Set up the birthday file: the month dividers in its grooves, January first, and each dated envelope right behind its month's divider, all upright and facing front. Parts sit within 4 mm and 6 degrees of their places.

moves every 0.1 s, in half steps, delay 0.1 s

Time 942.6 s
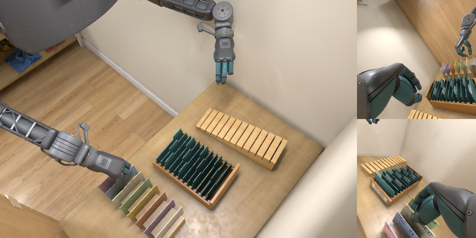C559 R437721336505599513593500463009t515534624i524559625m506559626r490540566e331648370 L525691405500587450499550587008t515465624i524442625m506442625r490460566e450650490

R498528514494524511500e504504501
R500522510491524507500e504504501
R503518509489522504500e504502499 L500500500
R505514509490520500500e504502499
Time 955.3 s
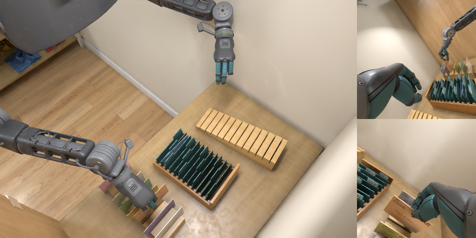C559 R463712311505600496575494434000t515541624i524554625m507553626r490541559e353659348 L524691405500587450499550587008t515465624i524442625m506442625r490460566e450650490

R539442587507498493500
R542454593507498493500
R544466598507498493500m499493496r500501498e526510544
R546474598509498491500e527508522
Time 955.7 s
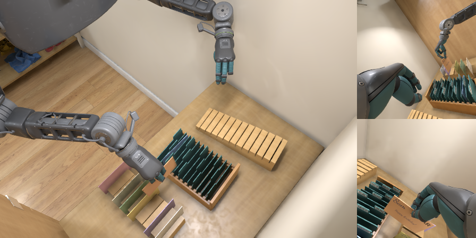C559 R472702330510599502576493435000t515541624i524554625m507553626r490542557e358661357 L525691405500587450499550587008t515465624i524442625m506442625r490460566e450650490

R546484600509498491500e525508506
R544492598507498493500e528506488
R539506587507498495500e530506476
R530518567505500497500e527504484
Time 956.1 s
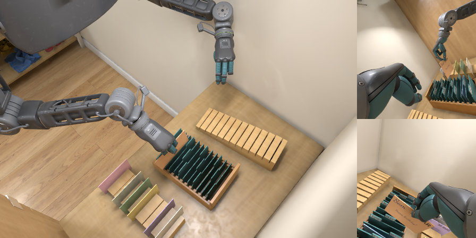C559 R481700350515599507576493435000t515541624i524554625m507552625r490542556e364663356 L525691405500587450499550587008t515465624i524442625m506442625r490460566e450650490

R518524541502500498500e517502493
R509522524e509500493
R503514507e503500490
hold
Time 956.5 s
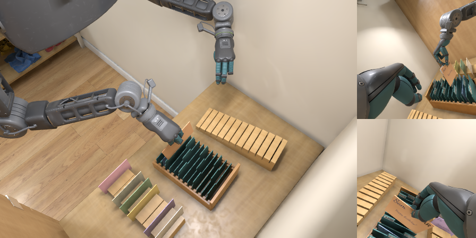C559 R483704356516598508576493435000t515541624i524554625m507552625r490542556e366663354 L524691405500587450499550587008t515465624i524442625m506442625r490460566e450650490

hold
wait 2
Ri499496499r500501500
hold
hold
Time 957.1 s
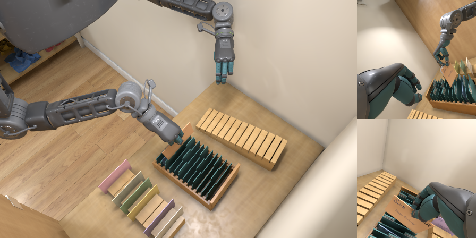C559 R483704356516598508576493435000t515541624i524554625m507552625r490543555e366663354 L524691405500587450499550587008t515465624i524442625m506442625r490460566e450650490

R498512500498494500500
R496528499496488501500
R496550499496490501500
R498566500
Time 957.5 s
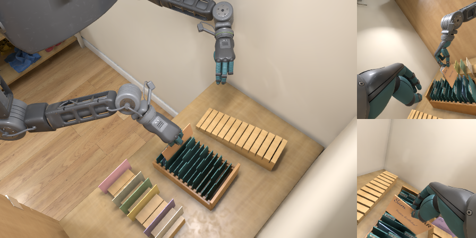C559 R483708356515599507579492440000t515541624i524554626m507552625r490543556e365663352 L524691405500587450499550587008t515465624i524442625m506442625r490460566e450650490

R500574500
R498572498
R497556495
R493540495498502500500
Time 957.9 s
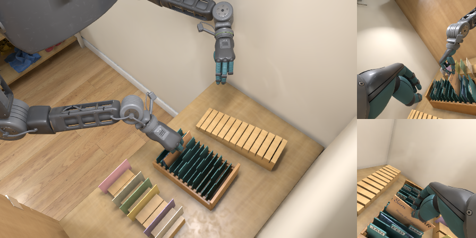C559 R483723356515599507580492440000t515541624i524554626m507552625r490543556e366663353 L525691405500587450499550587008t515465624i524442625m506442625r490460566e450650490

R500530502493504503500
R506532513487506508500e527504522
R515534520482506511500
R515534520480506513500
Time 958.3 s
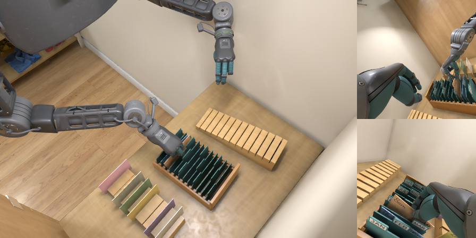C559 R483730357512599500578491438000t515541624i524554626m507552625r490543556e371664357 L525691405500587450499550587008t515465624i524442625m506442625r490460566e450650490

R510526516486504510500
R505514507
R500506498
hold
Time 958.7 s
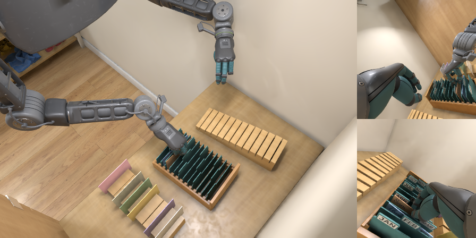C559 R484734359506599492577490437000t515541624i524554626m507552625r490543556e376664361 L524691405500587450499550587008t515465624i524442625m506442625r490460566e450650490

hold
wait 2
R500500500500498500500
R500500500500496500500
R502500498500496500500
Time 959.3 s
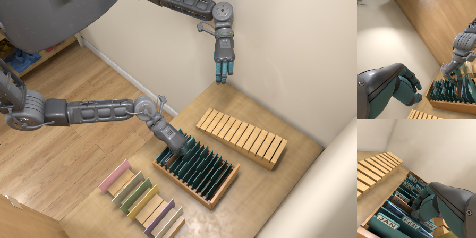C559 R484734359506599492578490438000t515541624i524554626m507552625r490543556e375664360 L524691405500587450499550587008t515465624i524442625m506442625r490460566e450650490

R502500498500496500500t500509497i500497499m499495497
R500500500t500503499i500499500m500498499
Rt500499500i500501500m500501500
Rt500497500i500503500m500503500
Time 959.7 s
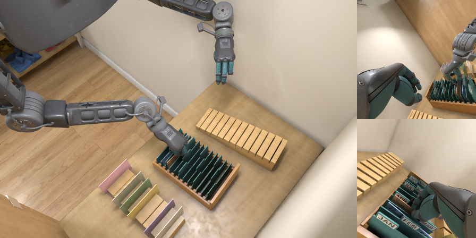C559 R485734359506599492579490440000t515540624i524555626m507553625r490543556e375664360 L524691405500587450499550587008t515465624i524442625m506442625r490460566e450650490

Rt500496500i500504500m500504500
Ri500504500
Ri500502500m500503500r500499503
Rr500497506
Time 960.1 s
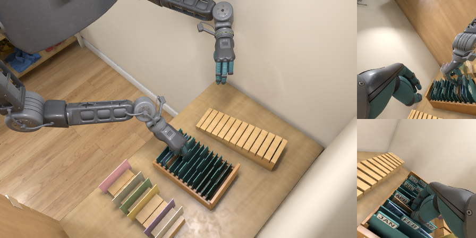C559 R485734359506599492579490440006t515536625i524559626m507557625r490543556e375664360 L524691405500587450499550587008t515465624i524442625m506442625r490460566e450650490

Rr500497507
Rm499501500r500498506
Rr500500505
hold
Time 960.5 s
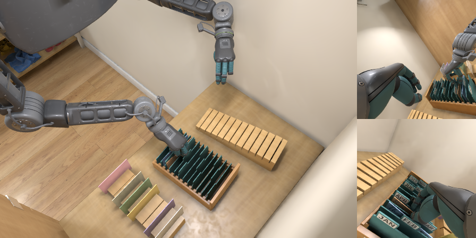C559 R485734359506599492579490440007t515536624i524559626m507558625r490540563e375664360 L524691405500587450499550587008t515465624i524442625m506442625r490460566e450650490

hold
R500480500t500499500
R500460500
R500444498
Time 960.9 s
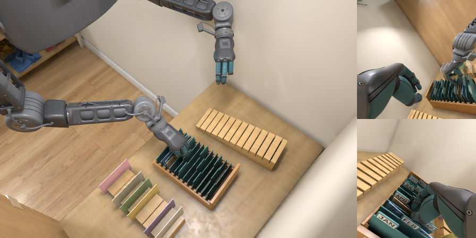C559 R485732359507599492579490440008t515535624i524559626m506559625r490541566e374664360 L524691405500587450499550587008t515465624i524442625m506442625r490460566e450650490

R500442498
R500460500
R500484500
hold
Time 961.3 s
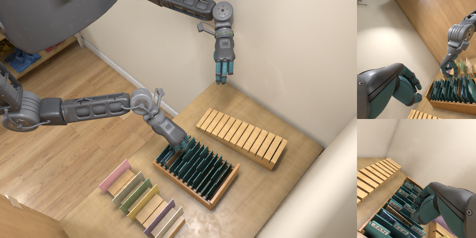C559 R485722359507599492579490440008t515535624i524559626m506559625r490541566e373664360 L524691405500587450499550587008t515465624i524442625m506442625r490460566e450650490

R500500500
hold
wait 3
R500502502
hold
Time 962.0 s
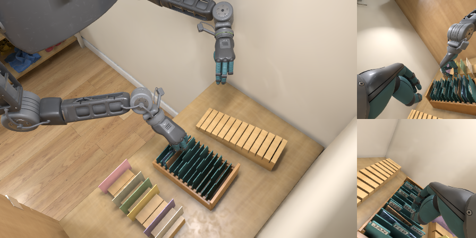C559 R485722359506599492579490440009t515535625i524559626m506559625r490541566e373664360 L524691405500587450499550587008t515465624i524442625m506442625r490460566e450650490

hold
hold
R497500495
R481506481502502500500
R454514457506504503500e456496493
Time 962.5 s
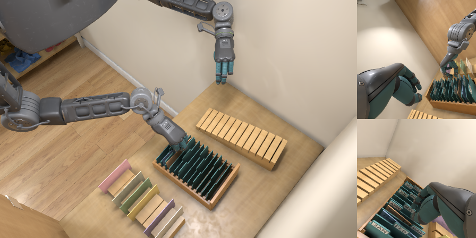C559 R484723359507599492579490440009t515535625i524559626m506559625r490541566e372664360 L525691405500587450499550587008t515465624i524442625m506442625r490460566e450650490

R426518428510506503500e432492496
R405514407508508503500e414484495
R395506395504508501500e406476494
R400496400500506500500e412472493
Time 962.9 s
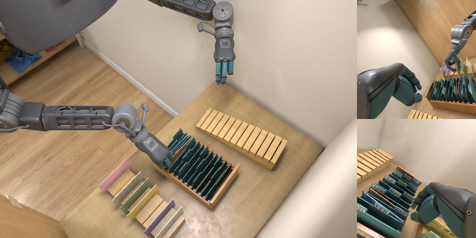C559 R465726340504600498576495435009t515535625i524559626m506559625r490541566e355661358 L524691405500587450499550587008t515465624i524442625m506442625r490460566e450650490

R419490419498504500500e430474493
R449490448496502499500e456482495
R477494476e480492499
Re496498501
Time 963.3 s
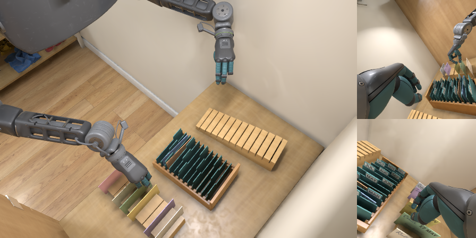C559 R453724328505600496575494434009t515535625i524559626m506559625r490541566e344657357 L524691405500587450499550587008t515465624i524442625m506442625r490460566e450650490

hold
hold
R500510500
R500522498
R500534498
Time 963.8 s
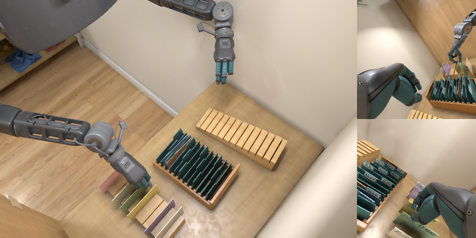C559 R453725328504600496575494434009t515535625i524559626m506559625r490541566e345657357 L524691405500587450499550587008t515465624i524442625m506442625r490460566e450650490

R500538498
R500532500
R500520500t500505500i500494500m500496500
R500508500
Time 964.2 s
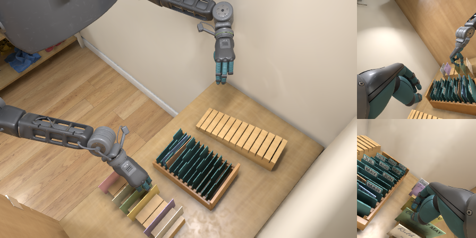C559 R453732328504600496575494434008t515535625i524559626m506559625r490541566e347658358 L524691405500587450499550587008t515465624i524442625m506442625r490460566e450650490

R500504500t500505500i500493499m500495500
Rt500505500i500495499m500495500
Rt500502499i499498499m501500500
Rt500506498i499497499m500499499
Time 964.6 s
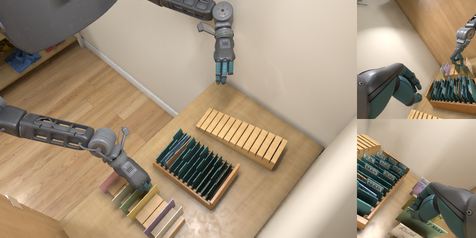C559 R454733328505600496575494434000t515539625i525553626m506553626r490541566e347658358 L524691405500587450499550587008t515465624i524442625m506442625r490460566e450650490

Rt501511496i498495498m500498498r500500497
R498498500t501513496i498493498m499496498
R500478500t501512496r500500497
R502456500m499495498r500500497
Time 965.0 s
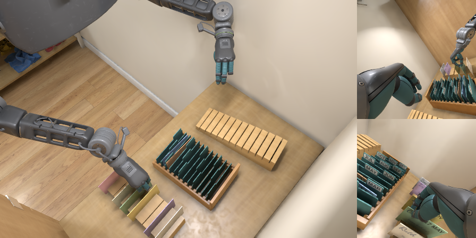C559 R453731328504600496575494434000t515541624i524553626m506554625r490541563e346658358 L524691405500587450499550587008t515465624i524442625m506442625r490460566e450650490

R506430503
R511416508r500500497
R526410518500500498500
R542414529502500498500r500501497e524510504
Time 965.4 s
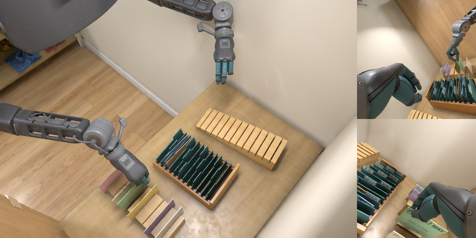C559 R456715329505600496575494434000t515541624i524553626m506554625r490541560e345657358 L524691405500587450499550587008t515465624i524442625m506442625r490460566e450650490

R557424539505498497500e541518508
R566436542505498495500e554522516
R573450552507498495500i499493497r500501498e564522518
R579460554505498495500e571518488
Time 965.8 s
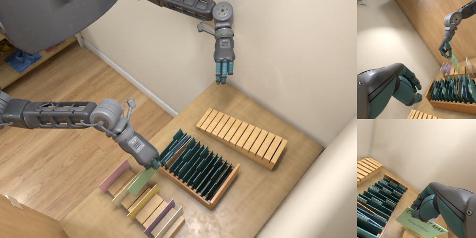C559 R469702339508600500575494434000t515541624i524552626m506554625r490542557e355661361 L524691405500587450499550587008t515465624i524442625m506442625r490460566e450650490

R583470555505498495500e575516457
R583480555505498495500e580512441
R584490557507498495500e585508446
R582500557507498495500e582504478
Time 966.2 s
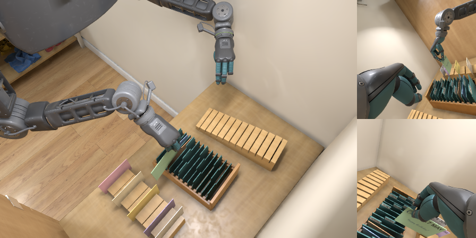C559 R486697350512599503576493435000t515540624i524552626m506554625r490542556e372664352 L524691405500587450499550587008t515465624i524442625m506442625r490460566e450650490

R571512549e570502509
R556522541503500496500e552500520
R535526523502500498500e530500515
R517522511
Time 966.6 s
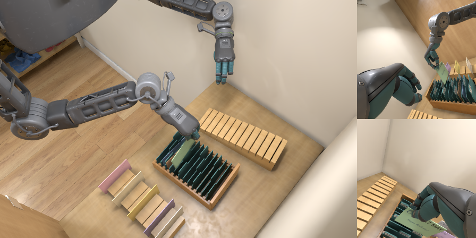C559 R498701359513599505576493435000t515540624i524552626m506554625r490542556e383664354 L525691405500587450499550587008t515465624i524442625m506442625r490460566e450650490

R506514503
hold
hold
hold
hold
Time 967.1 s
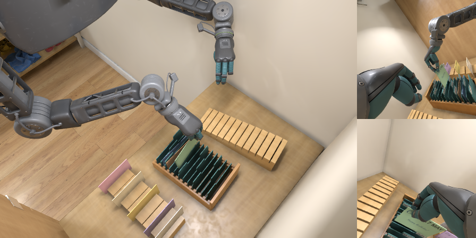C559 R499702359513599506576493435000t515540624i524552626m506554625r490542556e384664354 L524691405500587450499550587008t515465624i524442625m506442625r490460566e450650490

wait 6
R498506498500506498500
R498512498501510496500
R496514499501512496500
R498516500498510498500
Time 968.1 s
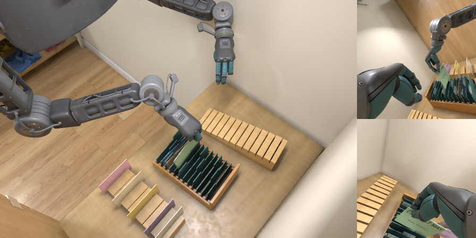C559 R499704359516599505572492431000t515540624i524552626m506554625r490542556e383664356 L524691405500587450499550587008t515465624i524442625m506442625r490460566e450650490

R498538498
R500564500
R498576498
R498572498
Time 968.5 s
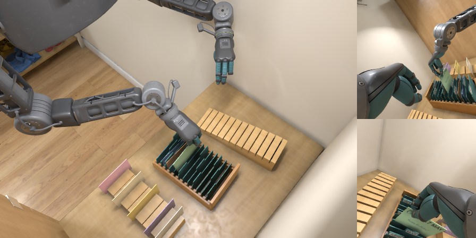C559 R499715359516599504570492429000t515540624i524552626m506554625r490542556e383664357 L524691405500587450499550587008t515465624i524442625m506442625r490460566e450650490

R497554493500502498500
R495540493500502500500
R500534500493504503500e516498504
R509536509489506508500e535496511
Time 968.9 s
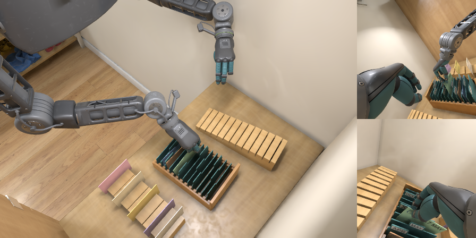C559 R498725358515599502569491428000t515540624i524552625m506554625r490542556e384664358 L524691405500587450499550587008t515465624i524442625m506442625r490460566e450650490

R516542517487508508500t503512496m500494497r500501500e549496509
R512546514489508508500e551494500
R507534507491504505500e536494491
R504516503e518496489
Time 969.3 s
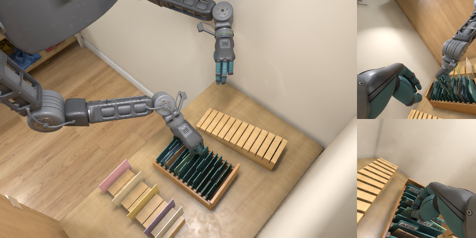C559 R500733360510599494566488426000t516540625i524552626m506554625r490543556e394663358 L525691405500587450499550587008t515465624i524442625m506442625r490460566e450650490

R500508500e505498491
hold
R500500500
hold
hold
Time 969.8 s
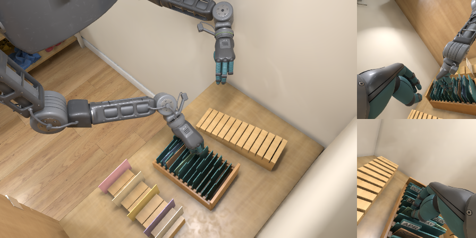C559 R500734360510599493566488426000t516540625i524552626m506554625r490543556e394663357 L524691405500587450499550587008t515465624i524442625m506442625r490460566e450650490

Rt501509497i498495499m500496498
Rt500503499i499498499m500499499
Rt500499500i500501500m500501500
Rt500497500i500503499m500503500
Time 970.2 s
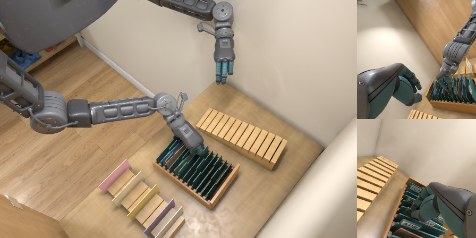C559 R500734360510599493566488426000t515539625i524553626m506555625r490543556e394663357 L524691405500587450499550587008t515465624i524442625m506442625r490460566e450650490

Rt500496500i500505500m500505500
Ri500504500m500504500
Ri500504500m500501500r500499502
hold
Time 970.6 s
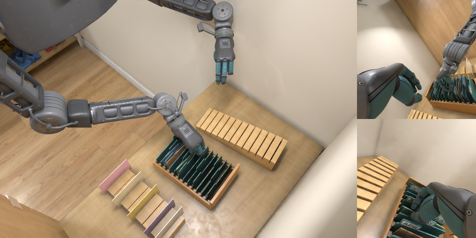C559 R500734360510599493566488426007t515536625i524557626m506558625r490543556e394663357 L524691405500587450499550587008t515465624i524442625m506442625r490460566e450650490

Rr500499502
Rm500501500
hold
hold
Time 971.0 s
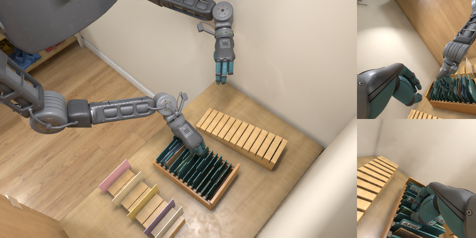C559 R500734360510599493566488426007t515535625i524559625m506557625r490542558e394663357 L524691405500587450499550587008t515465624i524442625m506442625r490460566e450650490

R498470490t500499500m500502501e492502472
R492442474e481502453
R480436442r500499503e464502444
R468450418r500499505e452500442
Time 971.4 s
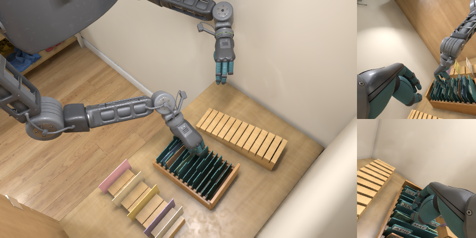C559 R498725355510599493566488426009t515535625i524559625m506559626r490542559e390663350 L525691405500587450499550587008t515465624i524442625m506442625r490460566e450650490

R461462399r500499505e447496437
R464470402r500499504e450492442
R477484436r500499503e469494463
R491494476
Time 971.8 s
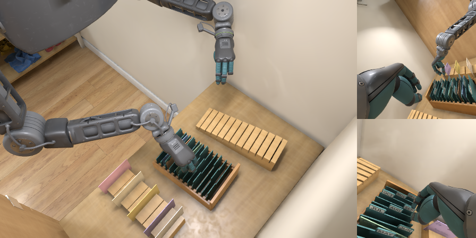C559 R492719336510599493567488426009t515535625i524559625m506559626r490540565e381662339 L524691404500587450499550587008t515465624i524442625m506442625r490460566e450650490

hold
Rr500500501
hold
R497502491
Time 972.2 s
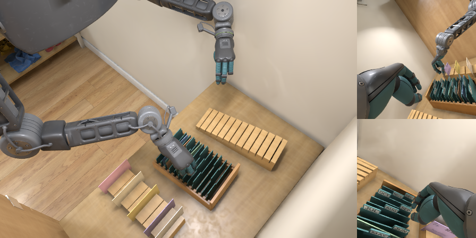C559 R491719336510599493567488426009t515535625i524559625m506559626r490540566e381662338 L524691405500587450499550587008t515465624i524442625m506442625r490460566e450650490

R492506471501498504500e490498497
R481510438503496509500e481498493
R471510411507494509500e471496490
R462508389505492509500e464496484
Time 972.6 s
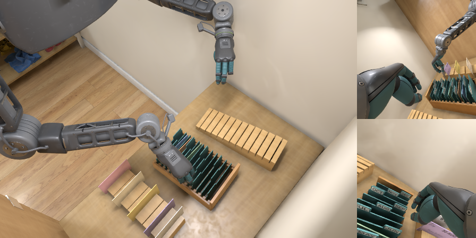C559 R488721325506600496569493428009t515535625i524559625m506559626r490540566e378661337 L525691405500587450499550587008t515465624i524442625m506442625r490460566e450650490

R456500376503490505500e462494484
R452494373502490502500e460494486
R453488384498492500500e464492486
R461486407496494497500e471494490
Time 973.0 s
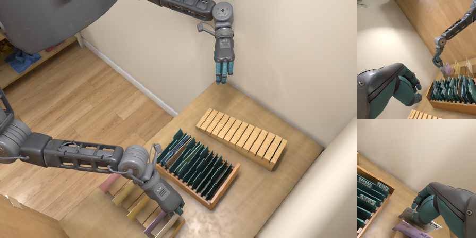C559 R479720300503600498574496432009t515535625i524559625m506559626r490540566e370660334 L524691405500587450499550587008t515465624i524442625m506442625r490460566e450650490

R473488439496496497500e481496495
R486494470
hold
hold
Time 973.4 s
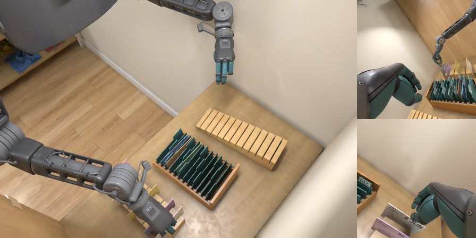C559 R475719292505600496575494434009t515535625i524559625m506559626r490540566e367659333 L524691405500587450499550587008t515465624i524442625m506442625r490460566e450650490

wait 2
R500510502
R502524502
R502538502
R502542502
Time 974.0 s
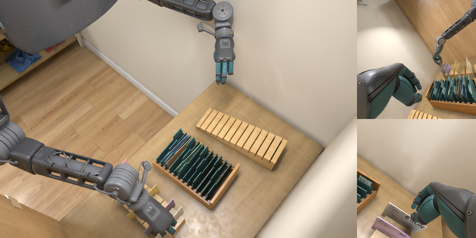C559 R475722292505600496575494434009t515535625i524559625m506559626r490540566e368660334 L524691405500587450499550587008t515465624i524442625m506442625r490460566e450650490

R500534502
R500520502t500506500i500495500m500494500
R500508498
R500504498t500506500i500495500m500494500
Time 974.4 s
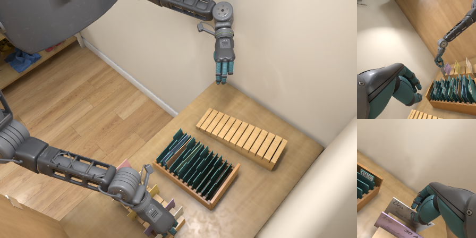C559 R475728293505600496575494434005t515537625i524557626m506557626r490540566e370660335 L524691405500587450499550587008t515465624i524442625m506442625r490460566e450650490

Rt500504500i500496500
Rt500505498i499498499m500497498r500500499
Rt501510496i499496498m500496497r500500497
Rt501512495i498495498m500494497
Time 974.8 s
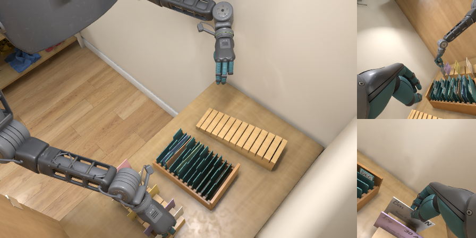C559 R476728292505600496575494434000t515540625i524554626m506554626r490540566e370660335 L524691405500587450499550587008t515465624i524442625m506442625r490460566e450650490

R500496500r500500497
R500478500r500500497
R500456500i499495498m499494497
R503430505r500500497
